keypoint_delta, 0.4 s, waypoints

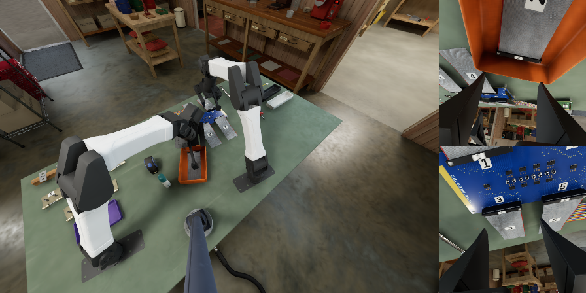R -57 558 674, -21 92 33, -85 -1 -52, 75. L -126 571 389, -3 86 50, -99 3 -10, 75. Camera 634, 0 83 56, 100 0 0

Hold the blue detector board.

R481494499501509484501503484 L488478527522513492511477525
